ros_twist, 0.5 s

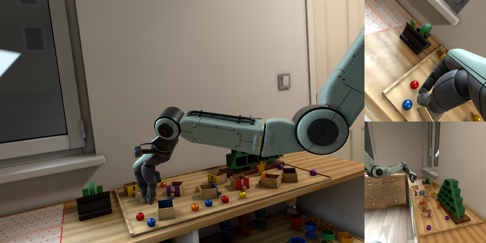R 556 490 93, 0 2 -100, 97 26 1, 0, tips 19 47 148, 22 63 150, 8 53 83, -14 49 73. Base. Camera -176 652 391, 92 -37 -10, -38 -92 -10

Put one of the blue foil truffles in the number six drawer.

twist: {linear: {x: -0.015, y: -0.001, z: -0.019}, angular: {x: -0.04, y: 0.01, z: -0.01}}
gripper: {position: 0.016}
thumb: {thumb_x: -0.001, thumb_y: -0.033, thumb_z: 0.002}
index: {index_x: -0.004, index_y: 0.038, index_z: 0.001}
middle: {middle_x: 0.000, middle_y: 0.000, middle_z: 0.013}
ring: {ring_x: 0.000, ring_y: -0.001, ring_z: 0.011}
cmd_vel: {linear: {x: 0.000, y: 0.000}, angular: {z: 0.000}}
